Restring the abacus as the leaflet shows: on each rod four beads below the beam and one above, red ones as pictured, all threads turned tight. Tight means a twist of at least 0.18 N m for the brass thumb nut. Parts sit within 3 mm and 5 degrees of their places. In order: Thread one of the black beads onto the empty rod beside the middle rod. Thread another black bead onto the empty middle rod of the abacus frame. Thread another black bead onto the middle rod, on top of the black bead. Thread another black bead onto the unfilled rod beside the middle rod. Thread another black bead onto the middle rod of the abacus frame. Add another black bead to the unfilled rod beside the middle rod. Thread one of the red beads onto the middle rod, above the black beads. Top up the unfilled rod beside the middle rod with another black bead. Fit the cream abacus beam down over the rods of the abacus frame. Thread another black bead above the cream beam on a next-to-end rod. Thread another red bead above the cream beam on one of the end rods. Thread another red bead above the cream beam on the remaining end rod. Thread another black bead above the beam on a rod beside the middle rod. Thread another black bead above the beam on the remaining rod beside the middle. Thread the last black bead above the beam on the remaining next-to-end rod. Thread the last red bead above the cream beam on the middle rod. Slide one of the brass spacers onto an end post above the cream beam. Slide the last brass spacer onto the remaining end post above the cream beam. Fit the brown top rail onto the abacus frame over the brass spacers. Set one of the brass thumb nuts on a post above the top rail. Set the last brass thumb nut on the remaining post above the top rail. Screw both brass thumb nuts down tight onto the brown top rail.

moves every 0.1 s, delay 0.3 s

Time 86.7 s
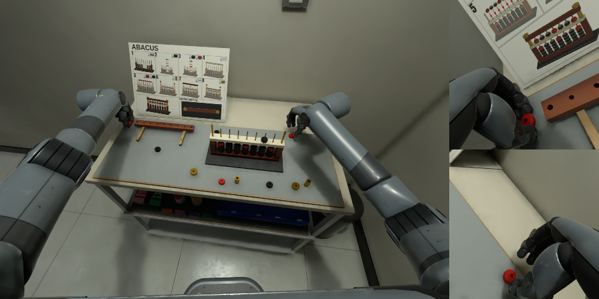C552 R570645387500600500479500598034t517522624i526572625m506572625r487540566e595600277 L397652406500600499504499400016t517471624i525439624m506439625r487459562e422580301

L538471484
L541472483500502500500
L541472483500503499500
L541471483499503499500
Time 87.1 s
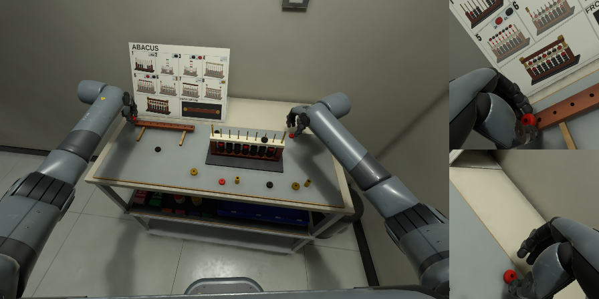C552 R570645388500600500479500598034t517522624i526572625m506572625r487540566e596600277 L408640402499600500502500400016t517471624i525439624m506439625r487459562e412591289

L541471483
L541473484499502500500
L542474484499503500500
L543477483
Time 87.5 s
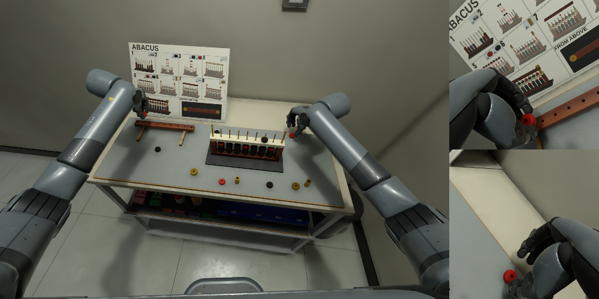C552 R570645387500600500479500598034t517522624i526572625m506572625r487540566e596600277 L425628394500600501499501400016t517471624i525439624m506439625r487459562e410596283

L543479483499502500500
L543482482499503500500
L543485482500503500500
L544488483500502499500
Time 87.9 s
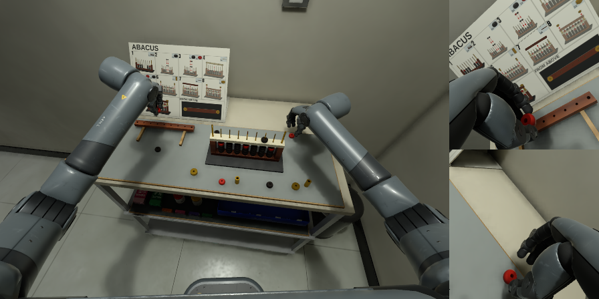C552 R570645387500600500479500598034t517522624i526572625m506572625r487540566e596600277 L443617387500600500497500400016t517471624i525439624m506439625r487459562e412598283

L544490483499502499500
L545493482499502500500
L546495482500502500500
L546498481500503500500
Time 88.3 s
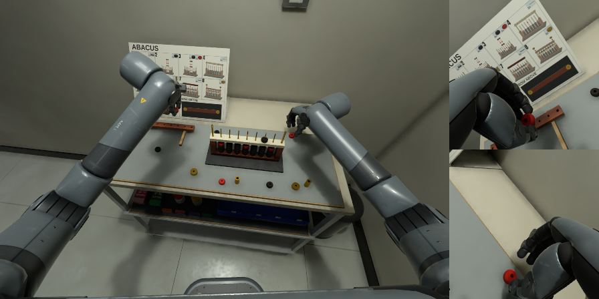C552 R570645387500600500479500598034t517522624i526572625m506572625r487540566e596600277 L462611379500600500493500400016t517471624i525439624m506439625r487459562e417600284

L545501481e517502505
L545503482500502500500
L542505483500502500500
L531507487
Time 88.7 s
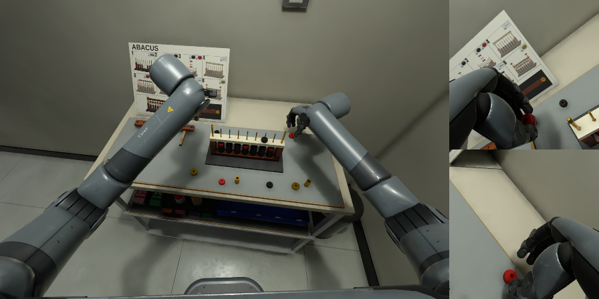C552 R570645387500600500479500598034t517522624i526572625m506572625r487540566e596600277 L482609371500600500490500401016t517471624i525439624m506439625r487459562e425602286

L518508493499501500500
L508506497
L502502499500501499500
hold
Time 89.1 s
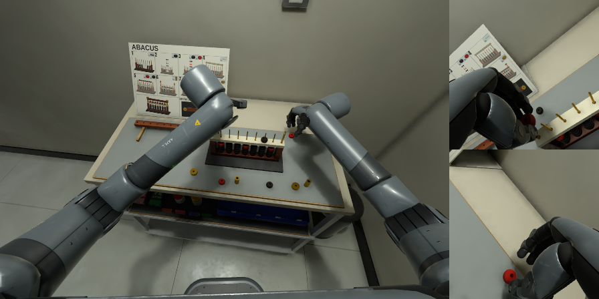C552 R570645387500600500479500598034t517522624i526572625m506572625r487540566e595600277 L497612365500600500488500401016t517471624i525439624m506439625r487459562e432603287

hold
L499503500
L499507501
L499510501
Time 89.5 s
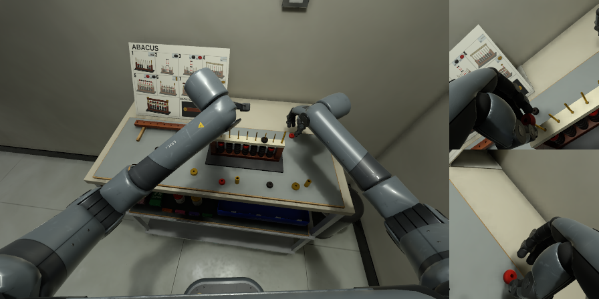C552 R570645387500600500479500598034t517522624i526572625m506572625r487540566e596600277 L499613364500600500487500401016t517471624i525439624m506439625r487459562e433603287

L500511501
L500513500t500494499i500502500m500503499r500500499
L500513500
L500514500
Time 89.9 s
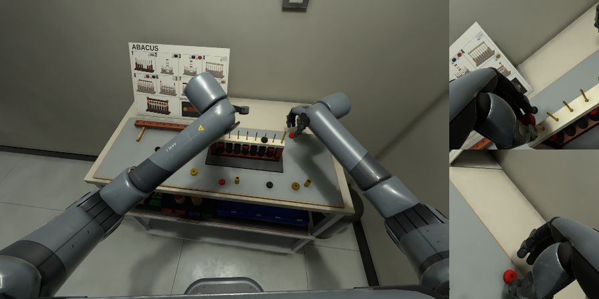C552 R570645387500600500479500598034t517522624i526572625m506572625r487540566e596600277 L498616365500600500487500401016t517471624i525439624m506439625r487459562e433604286

L500513500
L500508499
hold
hold
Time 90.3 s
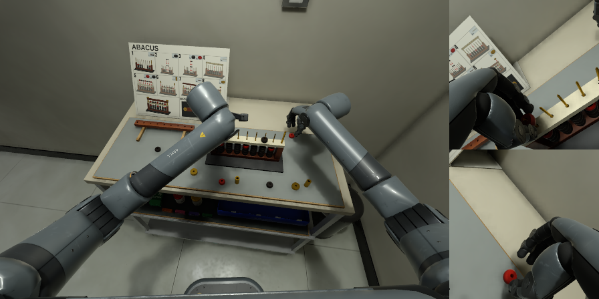C552 R570645387500600500479500598034t517522624i526572625m506572625r487540566e596600277 L499622365500600500487500401016t517471624i525438625m506439625r487459561e432606284

R500507499t500504500i500497500m500497500 Lt500496499i500502499m500502499
R500515499t500507500i500495500m500495500 L500498500t500499500i500501500m500501500
R500519499500499500500i499495500m500495500 L500490500t500501500i500499500m500499500
R500518500t500506500i499495500m500495500 L500480501500501500500t500501500i500499500m500499500
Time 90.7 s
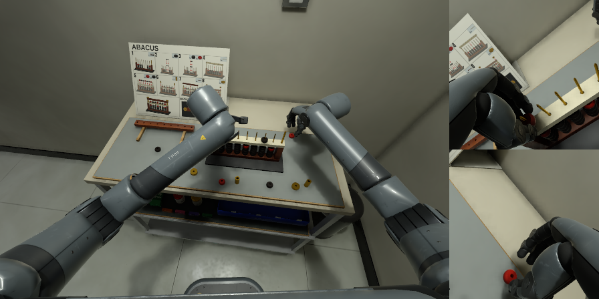C552 R570645388500600500479500598034t517522624i526572625m506572625r487540566e596600277 L499623365500600500487500401016t517471624i525438625m506439625r487459561e432606283

R500514500500500500500t500505500i499495500m500495500 L499473505500504500500t500502500i500498500m500498500
R500509500t500505500i499494500m500495500 L498472511500507500500t500503500i500497500m500497500
Rt500501500i499494500m500495500 L495481521500511500500t500505500i501493500m500494500r500500502
Rt500503499i500499500m500499500 L494492529500514500500t500506500i501491500m500491500r500501504
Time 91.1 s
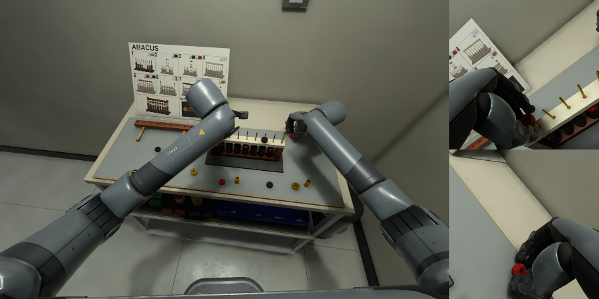C552 R570653387500600500478500598020t517529624i525566625m506566625r487540566e594602277 L499617365500600500485500401019t516473624i525437625m506437625r487459561e433605285

Rt501507498i500498499m500498499r500500498 L494503531500516500500t500504500i501493500r500501505
Rt501507498r500500497 L495511529500517500500i500497500
Rt501508498i500497499m500497499 L495519525500518500500m500499499r500500502
Rr500500497 L496525520501518500500
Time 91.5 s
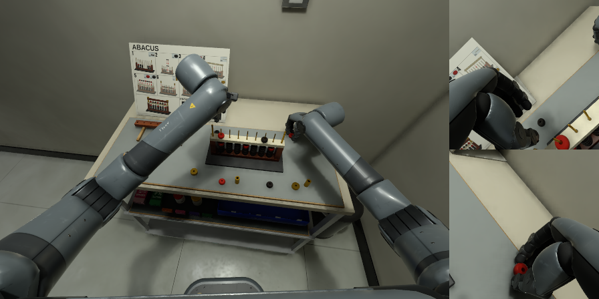C552 R570653388500600500478500598017t516529624i525562625m506563625r487540566e594602277 L497611375500600500468500405032t516478624i526429625m506430625r487460563e432599291

L496531516501518499500r500500501
L497535514500517499500
Rr500501498 L498537513500517500500
L499536512500518500500
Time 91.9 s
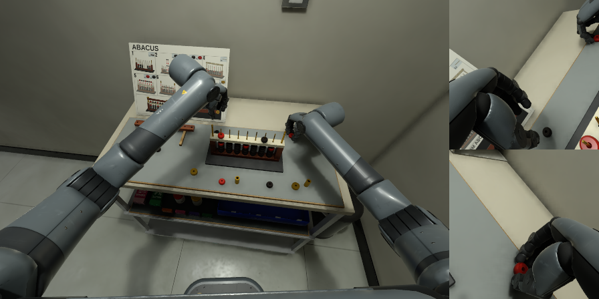C552 R570653388500600500478500598016t517530624i525562625m506563625r487540563e594602277 L495619385500600500444500417035t516479624i526428625m506428624r487460566e431595295

L498536511500517500500
L498531511501515500500
L498525508500511500500
L499517505500506500500
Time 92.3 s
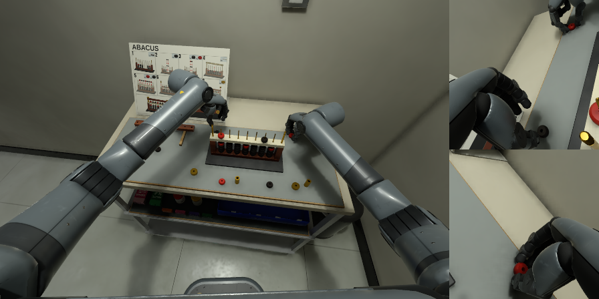C552 R570653388500600500478500598016t517530624i525562625m506563625r487541560e594602277 L494635390500600499424499435035t516479624i526428625m506428624r487460567e433593297

L500510502
R500502500
R499494499
R498482497500501500500
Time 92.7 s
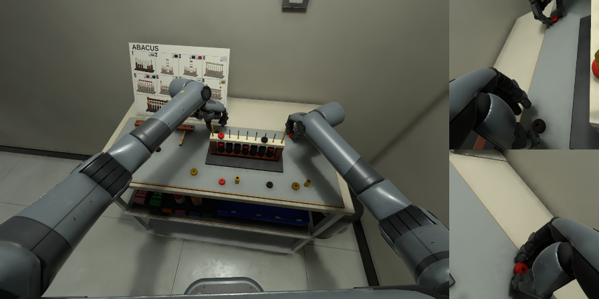C552 R570653388500600500478500598016t517530624i525562625m506563625r487541560e594602277 L493644393500600500416500446035t516479624i526428625m506428624r487460567e439589300

R491468491500504500500e509497494
R484459483500507500500
R480455479500508500500
R479454479500509500500
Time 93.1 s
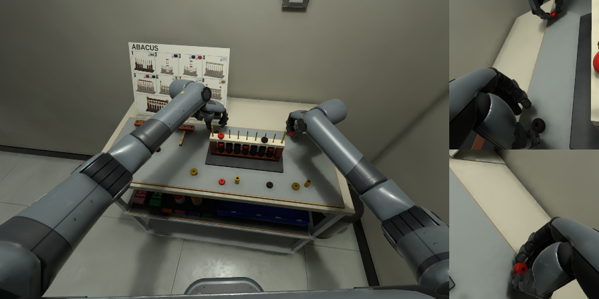C552 R570650387500600500479500598016t517531624i525562625m506563625r487541560e594602276 L493645392500600500416500446035t516479624i526428625m506428624r487460567e439589299

R478453480500509500500
R478455479499509500500
R477459477499509500500
R474464475499509500500
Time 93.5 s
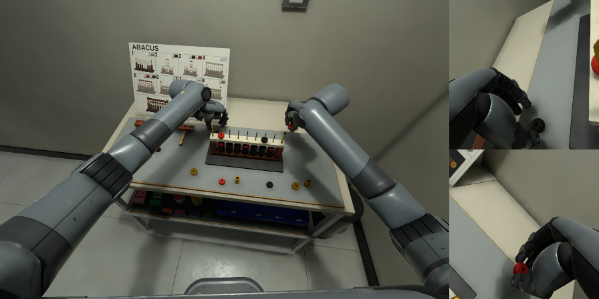C552 R561629378500600501492499600016t517531624i525562625m506563625r487541560e597602273 L493645393500600500416500446035t516479624i526428625m506428624r487460567e439589300

R470478471499508500500
R469492469499508500500
R476501476499506500500
R485504485500503500500
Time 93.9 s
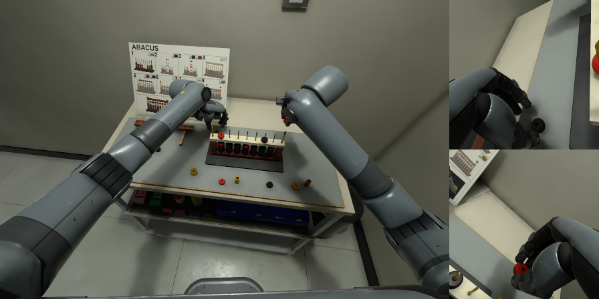C552 R551612368500600501505499600016t517531624i525562625m506563625r487541560e595602275 L493645393500600500416500446035t516479624i526428625m506428624r487460567e439589300

R493504493
hold
R500501500499500500500
R500500500
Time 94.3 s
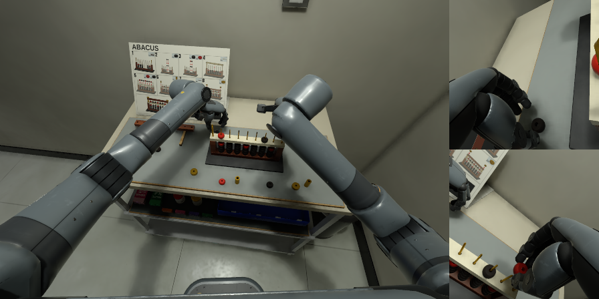C552 R542612359500600501513499599016t517531624i525562625m506563625r487541560e592606274 L493645393500600500416500446035t516479624i526428625m506428624r487460567e439589300

hold
R500500500
R500504500
R500508500
R500511500
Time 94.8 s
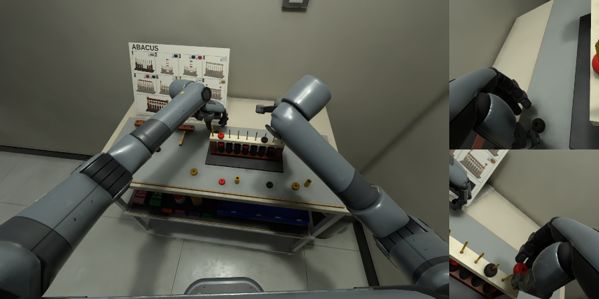C552 R542613359500600500513500599016t517531624i525562625m506563625r487541560e591606273 L493645392500600500416500446035t516479624i526428625m506428624r487460567e439589300

R500511499
R499512499e504501495
R499513500
R500514500
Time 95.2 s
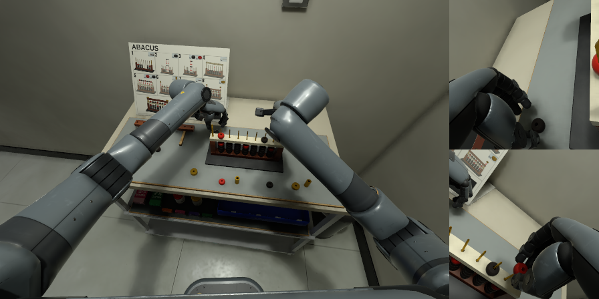C552 R542616359500600500513500599016t517531624i525562625m506563625r487541560e591606272 L493645392500600500416500446035t516479624i526428625m506428624r487460567e439589300

R500513500
R500508499t502507499m500496498
hold
R500500500
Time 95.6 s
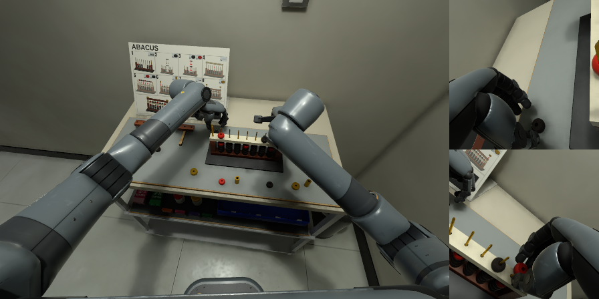C552 R542621359500600500513500599015t517531624i525562625m506563625r487541560e592607270 L493645392500600500416500446035t516479624i526428625m506428624r487460567e439589300

hold
Rt500505499i500498499m500497499 L500501500t501495499i500505499m500502500
Rt500502500i500499500m500499500 L500507500t501493499i499507499m500504500
R499497500t500499500i500501500m500501500 L501514500
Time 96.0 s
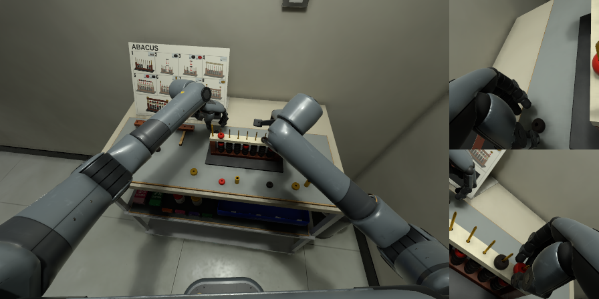C552 R542623359500600500513500599015t518531624i525562625m506563625r487541560e592607269 L493645392500600500416500446035t516479624i526428625m506428624r487460567e439589300

R500489500t500499500i500501500m500502500 L501519500t500496500i500504500m500504500
R500480498t500498500i500502500m500502500 L500519500t500497500i500503500m500504500
R499473492t500495500i500505500m500505500r500500502 L500514499i500503500m500504500
R498472484t500491499i501509500m500509500r500499504 L500508500t500497500i500504500m500504500
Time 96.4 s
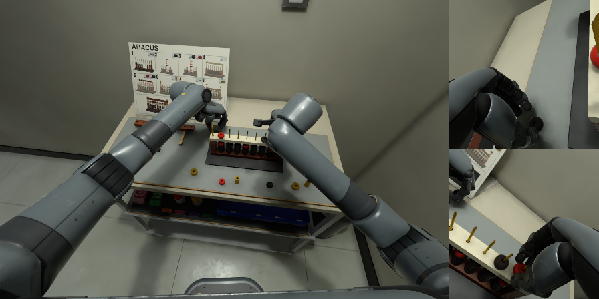C552 R542623359500600500513500599017t517530625i525563625m506564625r487541560e592607269 L493648393500600500416500446025t517474623i525434624m506431624r487460567e440590300

R498484471t500493499m500506500r500499505 L500506499t500501500i500499500m500504500
R498500462 Lm500504500
R498518463i500501500r500500502 Lm500504500
R497531469r500500501 Lm500504500
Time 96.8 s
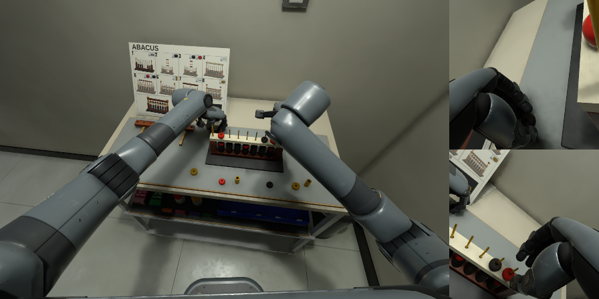C552 R541613355500600500513500599026t517526624i525568625m506569625r487541562e592606272 L494653393500600500416500446020t517472623i525436625m506436624r487460567e443590300

R498542476r500500501e510505463 Lm500502500
R499548482e510502465 Lt500497499i500501500m500500499r500500499
R499549484e507502467 Lt500496499m500500499r500500497
R499544485e504502472 Lm500501499
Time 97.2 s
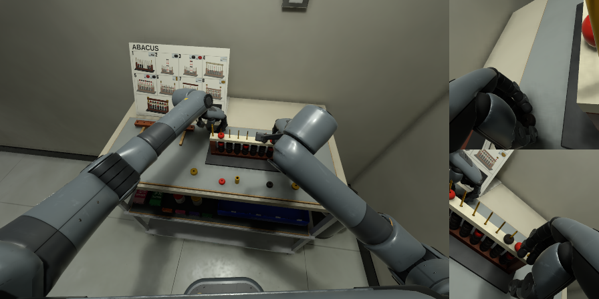C552 R540618340500600500513500599034t517521623i526572625m506572625r487540566e595610259 L494653393500600500416500446018t517473623i525436624m506440625r487460567e443590300

R499535489e503501480 Lr500500497
R499524495 Lm500501500r500500497
R499512499
R500504500
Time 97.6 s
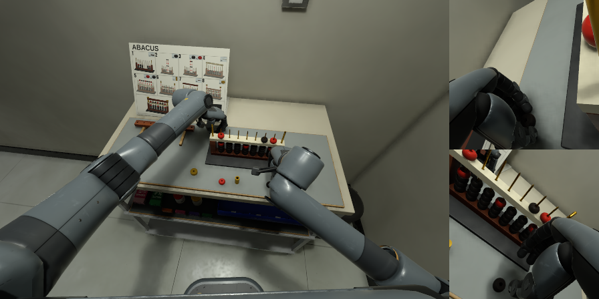C552 R540638332500600500513500599034t517521623i526572625m506572625r487540566e599611245 L494653393500600500416500446018t517473623i525436624m506440624r487460564e443590300

Lt501496500r500499499
R500500501
hold
L499504499
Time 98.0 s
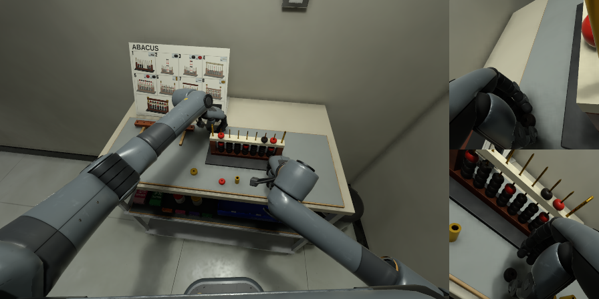C552 R540644331500600500513500599034t517521623i526572625m506572625r487540566e599611242 L494653393500600500416500446018t517473623i525436624m506440624r487460562e443590300

L500497499t501496500i500502500m500502500
L501486498500498500500
L505472493500492499500
L507465488500486499500t500496499i500503499m500503499e477511489
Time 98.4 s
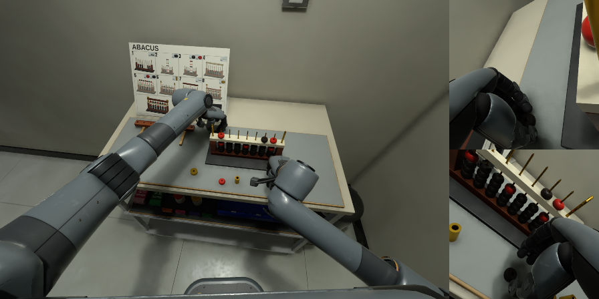C552 R540644330500600500513500599034t517521623i526572625m506572625r487540566e599611242 L493653393500600500416500446018t517472623i525436624m506440624r487459561e442590300

L509462485501482500500t500495499e481510489
L510462484500481500500
L512464483500481500500m500503499
L513467482500481500500
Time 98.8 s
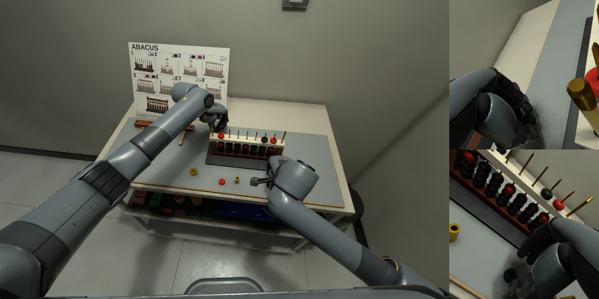C552 R540644330500600500513500599034t517521623i526572625m506572625r487540566e599611242 L495643390500600500423500437017t517471624i525437625m506440625r487459561e436593297

L515470479499482500500
L516471477499482500500i500502500
L518475475500481501500
L519478473500481501500
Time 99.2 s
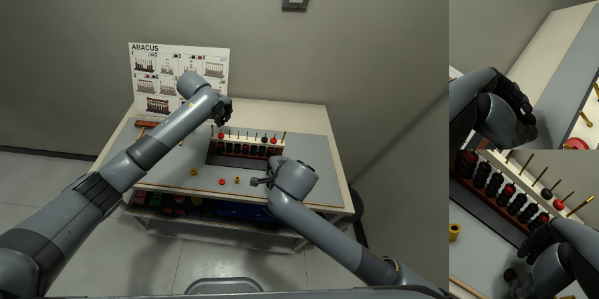C552 R540644330500600500513500599034t517521623i526572625m506572625r487540566e599611242 L500627382500600501444501417016t517471624i525437624m506441625r487459561e433597293

L520481471499482500500
L519485472499484500500e514501501
L514493480500489501500e506497504
L508499489500494501500e501496504
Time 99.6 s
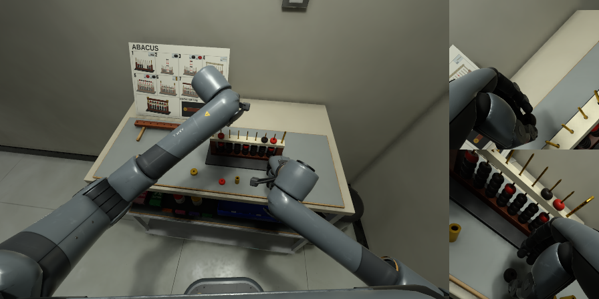C552 R540644330500600500513500599034t517521623i526572625m506572625r487540566e599611242 L507616372500600501469501405016t517471624i525437625m506441625r487459561e437600291

L503502495499497500500e500498502
hold
hold
hold
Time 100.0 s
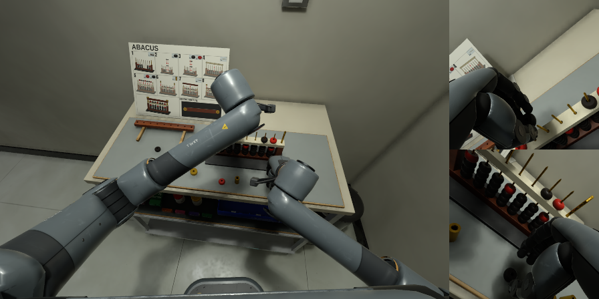C552 R540644330500600500513500599034t517521623i526572625m506572625r487540566e599611242 L513612363500600501485501401016t517471624i525437625m506441625r487459561e440600292

L501504501
L500508501
L500510501
L500511500
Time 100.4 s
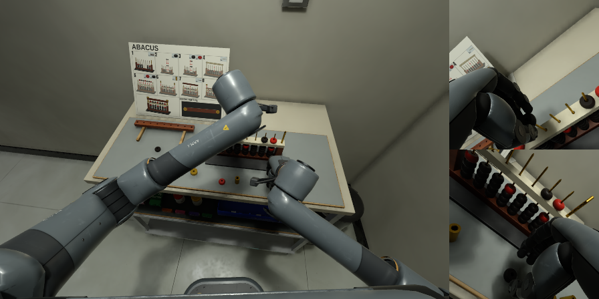C552 R540644330500600500513500599034t517521623i526572625m506572625r487540566e599611242 L513612363500600500487500401016t517471624i525437625m506441625r487459561e440600292

L500515500
L500518500
L500519500
L500518500
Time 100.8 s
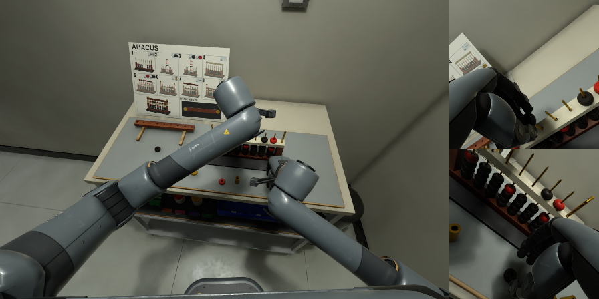C552 R540644330500600500513500599034t517521623i526572625m506572625r487540566e599611242 L514617363500600500487500401016t517471624i525437625m506441625r487459561e440601291

L500511500
hold
L500500499
hold
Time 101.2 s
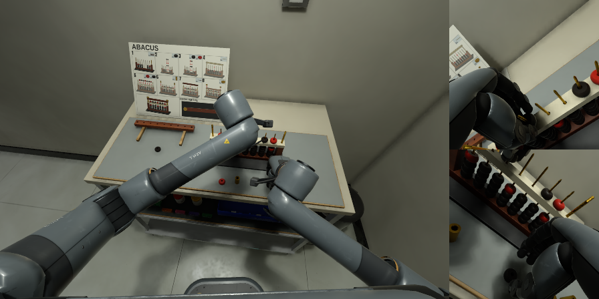C552 R540644330500600500513500599034t517521623i526572625m506572625r487540566e599611242 L513625363500600500487500401016t517471624i525437625m506441625r487459561e440603288

R500501500t500502500i500497500m500497500 Lt499496499m500501499
R500507500t500505500i499494500m500494500 Lt500499500i500501500m500501500
R500514500 L500497500t500501500i500499500m500499500
R500517500t499504500i499494500m500494500 L499490500t501502500i500499500m500499500
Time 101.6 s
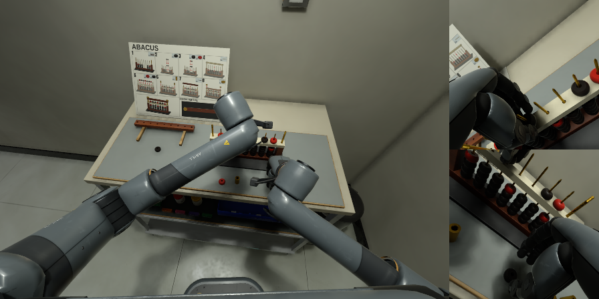C552 R540644330500600500513500599034t517521623i526572625m506572625r487540566e599611242 L513625363500600500487500401016t517471624i525437625m506441625r487459561e439604288

R500517500t499504500i499494500m500494500 L496481500t500502500i500498500m500498500
R500513500i499494500m500494500 L484476501500501500500t500503500i500497500m500498500
R500508499t500504500i499494500m500494500 L471474503500502500500t500505500i501494500m500492500r500500502
R499504499t501500500i500498500m500499500 L459479504500502501500t500506500i501493500m500490500r500501504e472496498
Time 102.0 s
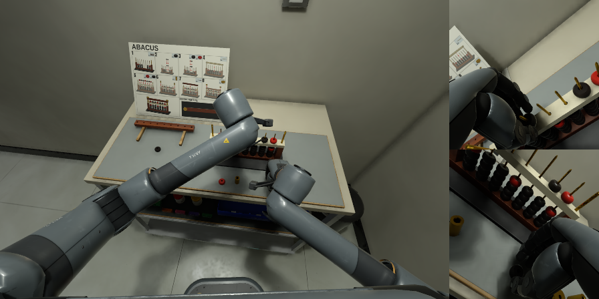C552 R540649330500600500513500599023t517526623i525566625m506566625r487540566e598611241 L513623363500600500487500401018t517473624i525436625m506439625r487459561e439603288

Rt501504499i500497499m500498499r500500499 L453486504500503500500t500504500r500501504
Rm500498498r500500497 L451494504499503500500r500501503
L451499504499503500500r500500502
Rr500500497 L453505505500503500500
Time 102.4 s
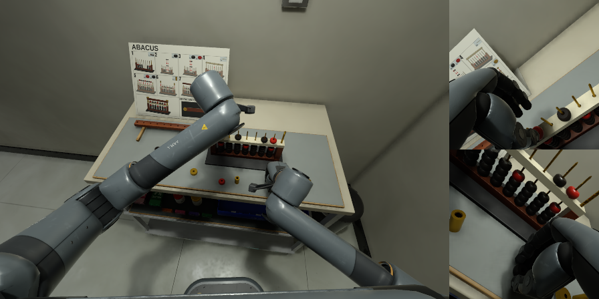C552 R540652331500600501513499599017t516528624i525561625m506561625r487540566e598612240 L499613364500600501484501401032t517478624i526429625m506430625r487460564e432602289

Rr500500497 L454511505500503501500t500499500
L456517504500503501500r500500501
L456522504500503500500
Rr500501499 L456527504500503500500
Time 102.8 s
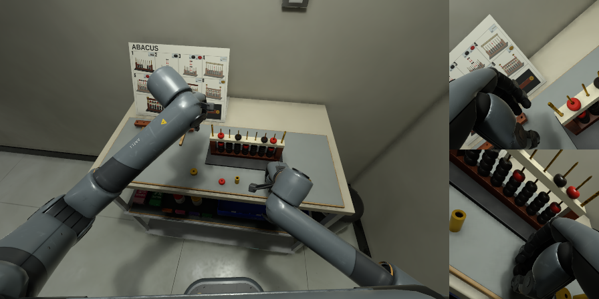C552 R540652331500600500513500599016t516528623i525561625m506561624r487540563e598612240 L479613366500600500480500402035t517479624i526428625m506428625r487460566e419602283

L457531504500502500500
L457534504499502500500
L458534504500503500500
L460533504500503500500
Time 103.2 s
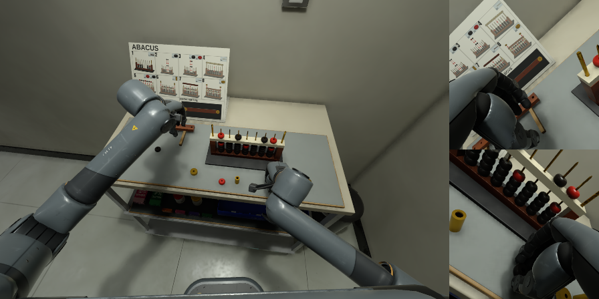C552 R540652331500600500513500599016t516528623i525561625m506561624r487540561e598612240 L462622368500600500475500403034t517478624i526428625m506428625r487460567e409603273

L463531504500502500500
R500503500 L473524503500502500500
L484517501
L494509500
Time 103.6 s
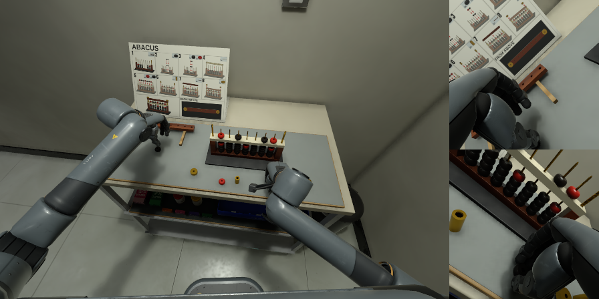C552 R540652331500600500513500599016t516528623i525561625m506561624r487541560e598612240 L442638369500600500471500404034t517478624i526428625m506428625r487460567e402603265

R500502499
R500495500 L500500501
R499485502
R497471507t501505499m500499500
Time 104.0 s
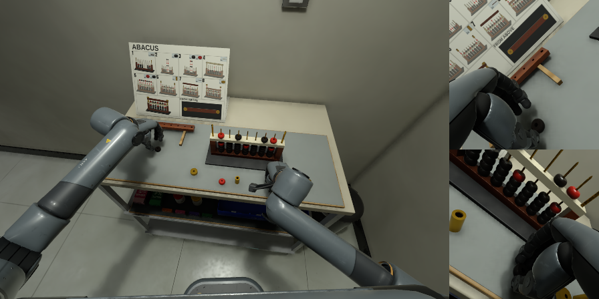C552 R540652331500600500513500599016t516528623i525561625m506561624r487541560e598612240 L436644370500600500470500405034t517478624i526428625m506428625r487460567e400603262

R494462512e497500523
R493457517e494499531
R492457520t501504499e491500535
R490459523e487499539
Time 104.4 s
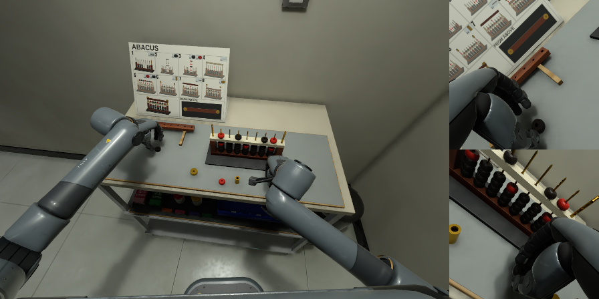C552 R539644333500600500513500599016t517528623i525561625m506561625r487541560e597612243 L436644370500600500470500405034t517478624i526428625m506428625r487460567e400603262

R489462525
R488465529
R487470532
R486474534
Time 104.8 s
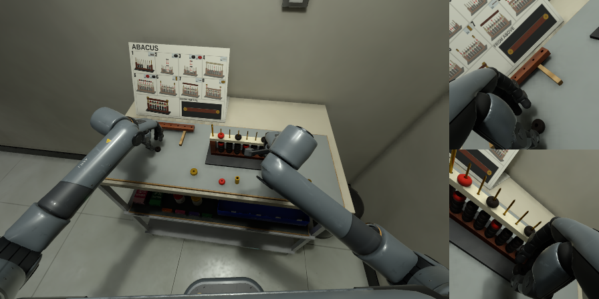C552 R535626342500600500513500599016t517528623i525561625m506561625r487541560e594612257 L436644370500600500470500405034t517478624i526428625m506428625r487460567e400603262

R487481531
R490490522
R495498513
R498501505
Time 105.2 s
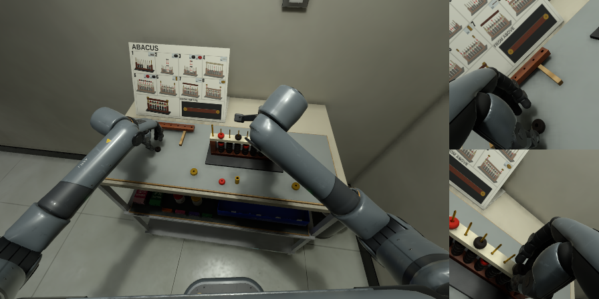C552 R529614355500600499513501599016t517528623i525561625m506561625r487541560e585608275 L436644370500600500470500405034t517478624i526428625m506428625r487460567e400603262

hold
hold
R500500500
R500501500
